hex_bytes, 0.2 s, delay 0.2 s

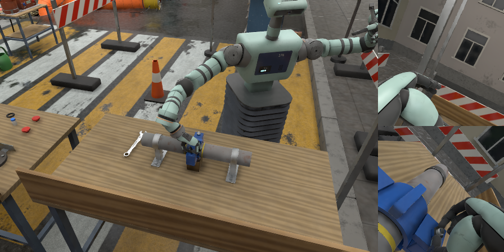R 14 817 858, 3 100 -1, 94 -3 -33, 6, tips 15 25 90, 16 50 91, 5 36 61. L 729 410 1136, -91 28 -31, -29 10 95, 81, tips 13 10 103, 18 -89 104, 3 -89 105. Base. Camera 1760, 0 61 79, 100 0 0

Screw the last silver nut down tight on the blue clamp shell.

8077FE8037F47F3925FFF80380E7F47FA7E97F48008017EB7FE8007FC800800800000800800800800800800800800800800800800
